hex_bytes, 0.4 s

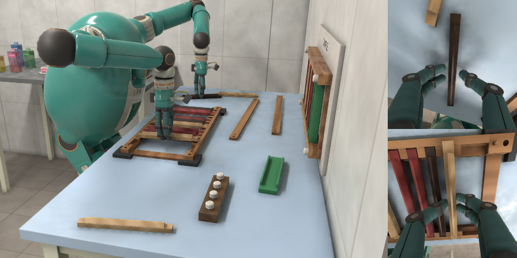R -79 419 1065, 4 100 -3, -24 -2 -97, 11, tips 0 -15 145, 12 13 147, -12 13 147. L 34 434 1607, 0 100 0, 17 0 -98, 25, tips 0 22 146, 12 -20 146, -12 -20 146. Base. Camera 458, 0 35 94, 100 -1 0

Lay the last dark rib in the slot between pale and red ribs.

7DF8018417E97C77FBFFF80080080080080080080080080080480285B800800800CC6800800800800800800800800800800800800
